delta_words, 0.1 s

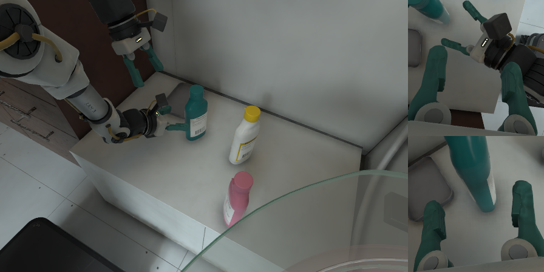R -62 506 462, 68 46 58, 65 0 -76, 72. L -117 346 457, 36 91 -21, -50 0 -87, 58. Camera 639, 3 78 62, 100 -4 0

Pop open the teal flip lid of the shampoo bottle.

R right 4 down 1 away 3 L right 0
